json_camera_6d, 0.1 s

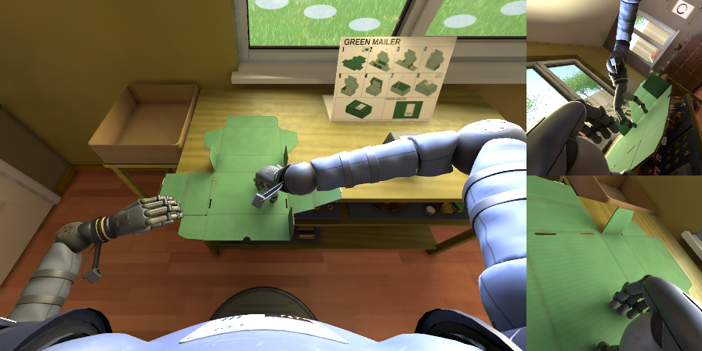R 10 56 659, -1 58 81, -56 -68 48, 45, tips 15 19 124, 21 79 126, 4 78 125, -12 80 122, -27 82 109. L -252 120 589, 66 2 75, -67 46 58, 50, tips 15 -14 124, 21 -80 125, 4 -80 125, -12 -80 122, -28 -82 109. Base. Head 0 54. Camera 586, 0 -58 -81
{"right": {"position": [0.010, 0.056, 0.659], "rotation": [-0.827, 0.453, -0.332, -0.562, -0.675, 0.478], "gripper": 0.045, "thumb": [0.015, 0.019, 0.124], "index": [0.021, 0.079, 0.126], "middle": [0.004, 0.078, 0.125], "ring": [-0.012, 0.080, 0.122], "little": [-0.027, 0.082, 0.109]}, "left": {"position": [-0.252, 0.120, 0.589], "rotation": [0.331, 0.889, -0.316, -0.670, 0.458, 0.584], "gripper": 0.050, "thumb": [0.015, -0.014, 0.124], "index": [0.021, -0.080, 0.125], "middle": [0.004, -0.080, 0.125], "ring": [-0.012, -0.080, 0.122], "little": [-0.028, -0.082, 0.109]}, "base": [0.000, 0.000, 0.000], "head": [0.001, 0.950]}

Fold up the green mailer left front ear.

{"right": {"position": [0.013, 0.064, 0.667], "rotation": [-0.829, 0.454, -0.327, -0.560, -0.667, 0.492], "gripper": 0.049, "thumb": [0.015, 0.016, 0.125], "index": [0.021, 0.079, 0.126], "middle": [0.004, 0.079, 0.125], "ring": [-0.012, 0.080, 0.122], "little": [-0.027, 0.081, 0.109]}, "left": {"position": [-0.246, 0.136, 0.608], "rotation": [0.328, 0.888, -0.321, -0.671, 0.459, 0.582], "gripper": 0.050, "thumb": [0.015, -0.015, 0.124], "index": [0.021, -0.080, 0.125], "middle": [0.004, -0.079, 0.126], "ring": [-0.012, -0.080, 0.122], "little": [-0.027, -0.081, 0.109]}, "base": [0.000, 0.000, 0.000], "head": [0.002, 0.949]}
